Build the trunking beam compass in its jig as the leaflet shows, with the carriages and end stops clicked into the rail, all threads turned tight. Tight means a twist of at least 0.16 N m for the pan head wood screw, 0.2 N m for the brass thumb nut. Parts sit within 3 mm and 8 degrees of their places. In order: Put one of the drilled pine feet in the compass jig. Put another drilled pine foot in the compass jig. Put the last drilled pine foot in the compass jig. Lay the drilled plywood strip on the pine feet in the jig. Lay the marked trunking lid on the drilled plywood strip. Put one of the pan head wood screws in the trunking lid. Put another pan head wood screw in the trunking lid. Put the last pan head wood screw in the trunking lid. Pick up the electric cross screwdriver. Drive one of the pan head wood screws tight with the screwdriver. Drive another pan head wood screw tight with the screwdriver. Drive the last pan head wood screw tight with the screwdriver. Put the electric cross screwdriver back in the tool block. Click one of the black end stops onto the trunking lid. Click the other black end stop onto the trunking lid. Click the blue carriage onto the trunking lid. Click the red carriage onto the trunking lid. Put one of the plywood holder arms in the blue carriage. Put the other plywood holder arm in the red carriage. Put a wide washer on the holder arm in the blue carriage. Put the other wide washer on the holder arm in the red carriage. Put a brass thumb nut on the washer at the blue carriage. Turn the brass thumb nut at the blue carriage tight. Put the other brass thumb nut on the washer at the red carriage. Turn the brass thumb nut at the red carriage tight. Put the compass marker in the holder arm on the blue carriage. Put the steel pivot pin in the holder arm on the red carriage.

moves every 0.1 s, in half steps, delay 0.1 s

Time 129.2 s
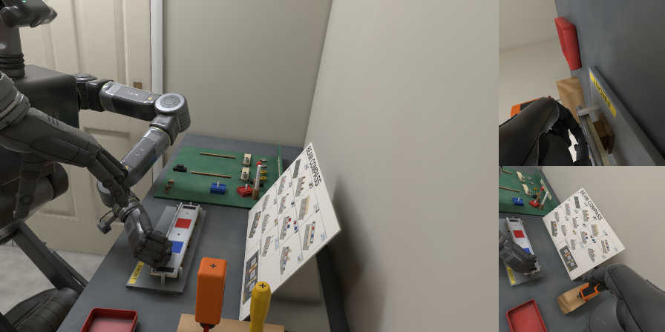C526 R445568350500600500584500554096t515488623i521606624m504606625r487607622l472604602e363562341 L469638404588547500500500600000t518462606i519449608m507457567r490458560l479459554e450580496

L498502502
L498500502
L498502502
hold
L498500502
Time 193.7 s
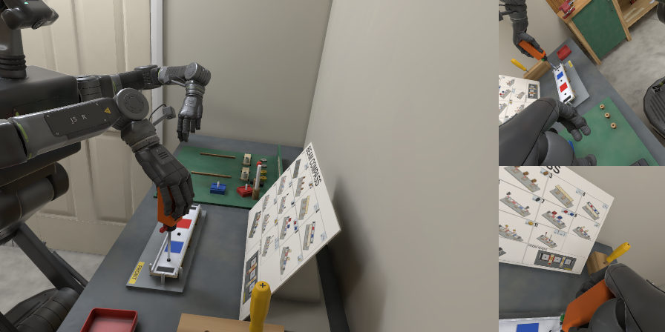C526 R469603408505600503585498447035t511521624i520570626m504573625r487574620l472568609e393562359 L456609526500600499506501600025t515474625i524433625m506433625r490460566l479461559e404578599

hold
hold
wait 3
R498514496500498502500t513544481m499486495r500490498
R496508496500488502500
R496504496502478502500
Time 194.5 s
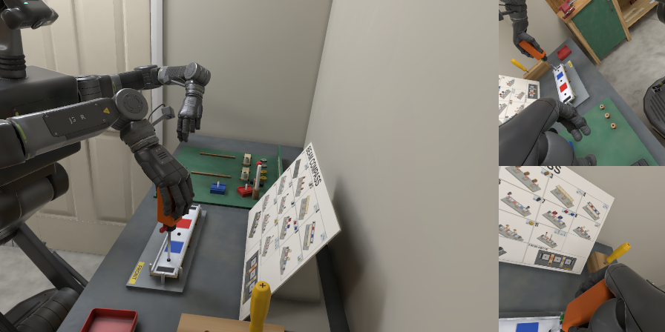C526 R468603408505600503586498448036t513521624i522571626m505573625r488575620l472568609e392563359 L456609526500600499506501600025t515474625i524433625m506433625r490460566l479461559e405578599

R494502496502474500500
R494502498502472500500
R494500500500472500500t507543482i499474492r500492498
R494500500500478500500
R496500500t503542482i499473491m501488496r500493498
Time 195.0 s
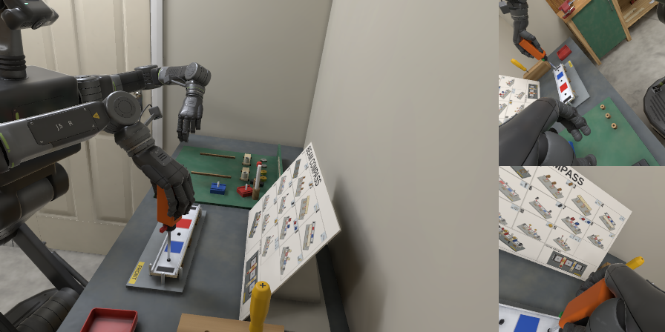C526 R468603407503600504595498470035t520522624i521572626m503571625r488570619l472568609e388565355 L456609526500600499506501600025t515474625i524433625m506433625r490460566l479461559e404578599

R498500500502498500500t501542483
hold
Rt500542482
hold
R496496498t499542482
R496494498502498500500
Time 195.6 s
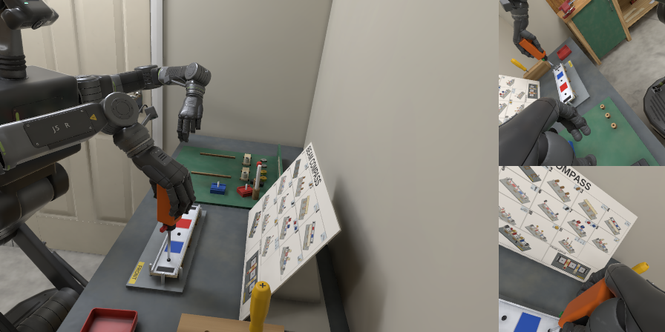C526 R468603407503600504597498475035t521522624i520573626m504571625r487569619l472568609e388565354 L456609526500600499506501600025t515474625i524433625m506433625r490460566l479461559e404578599

R498492498t498542483
R498490498
R496488500
R496488500
Rt498543482r501493498
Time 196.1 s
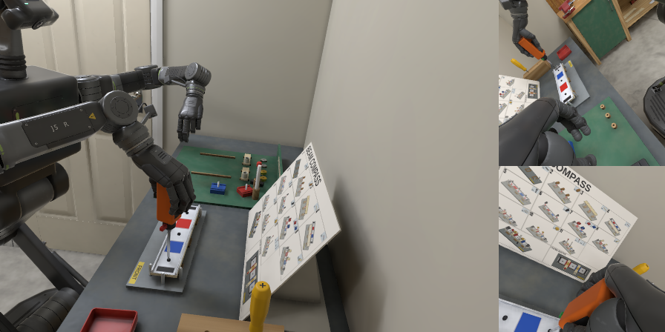C526 R467602408503600505597498476035t520522624i520572626m504571625r487569619l472568609e387565354 L456609526500600499506501600025t515474625i524433625m506433625r490460566l479461559e404578599

hold
Rt497543482
hold
hold
R498476496
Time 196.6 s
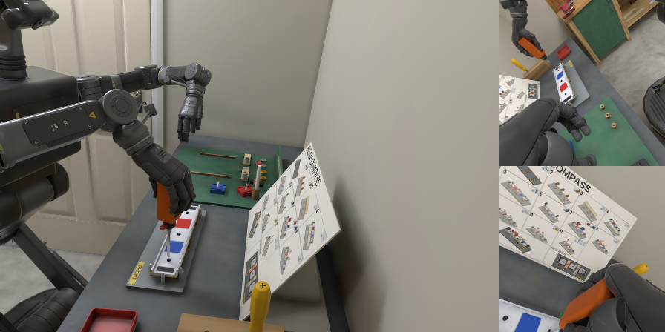C526 R468602408503600505597498475035t518522624i520572626m504571625r487569619l472568609e387565354 L456609526500600499506501600025t515474625i524433625m506433625r490460566l479461559e404578599

R502458490t497543482
R514450468500496500500
R526458442500492500500
R538470418500492500500t496543482e486496488
R544482406500492500500e490500492
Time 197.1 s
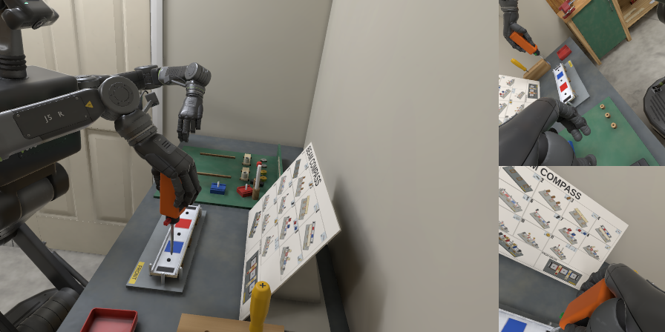C526 R473593397502600505598499479035t517521624i520572626m504571625r487570619l472568609e385563353 L456609526500600499506501600025t515474625i524433625m506433625r490460566l479461559e404578599

R546490408500490500500e496504496
R546492408500490500500
R546490408500490498500
R546490408500490498500
R544490410500492498500t497543482r501493498
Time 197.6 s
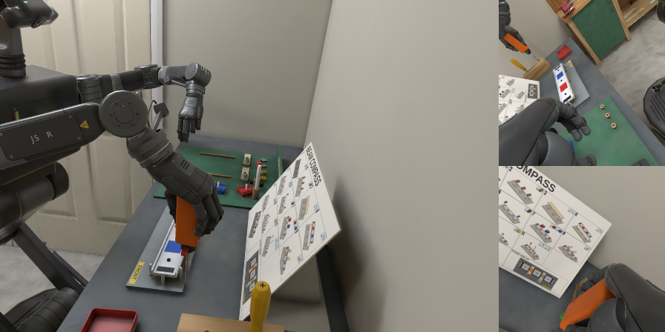C526 R484592376502600506599499487035t516521624i520572626m504571625r487570619l472568609e386564353 L456610526500600499506501600025t515474625i524433625m506433625r490460566l479461559e404577599

R540490416500492500500
R534492428498492498500
R528496440498494498500
R518504458
R510508474
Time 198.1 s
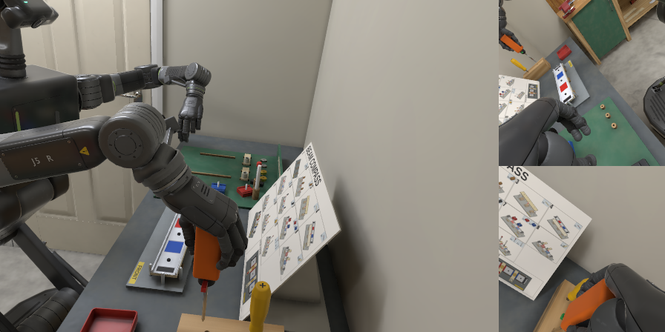C526 R493591357501600506600499494035t514521624i520572626m504572625r487572620l472568609e393565359 L456609526500600499506501600025t515474625i524433625m506433625r490460566l479461559e404577599

R504506488
hold
hold
hold
hold
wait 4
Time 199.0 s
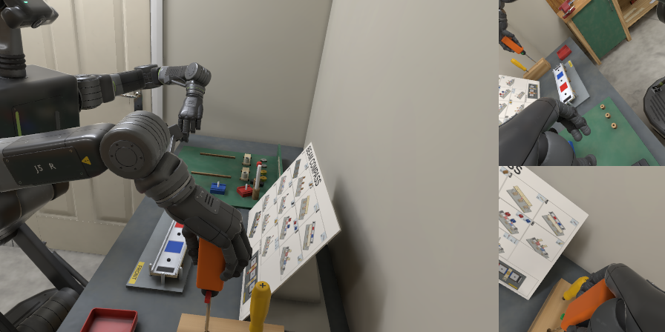C526 R495592355502600506600499493035t514521624i520572626m504572625r487572620l472568609e395566361 L456609526500600499506501600025t515474625i524433625m506433625r490460566l479461559e404577599

R496494500
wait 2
R498496500
hold
R498496500500498500500
R496496500502496500500
R498500500504494498500
R498504500506494498500
R498506498t500543482r501493499
